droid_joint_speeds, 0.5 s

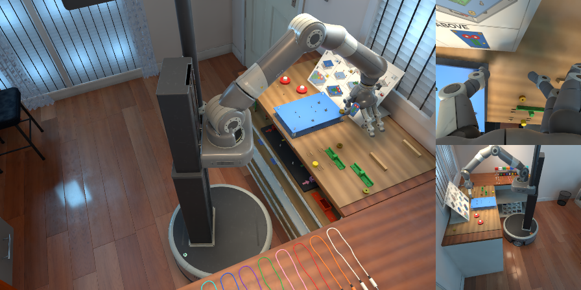R joints -26 47 -8 83 -10 58 64, 661 225 882, 2 -2 -100, 47 -88 3, 81, tips 0 -51 176, 30 123 159, 0 53 178, -30 124 157. Torso joints 757. Base. Camera 86 -848 1955, -5 65 -76, 100 1 -5

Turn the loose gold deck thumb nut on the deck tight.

[-0.06, -0.13, 0.04, 0.25, -0.01, -0.14, 0.15, 0.45, 0.000, -0.012, 0.001, 0.000, 0.000, 0.000, 0.000, 0.000, 0.000, 0.000, 0.000, 0.000, 0.000, 0.000, 0.000, -0.002]
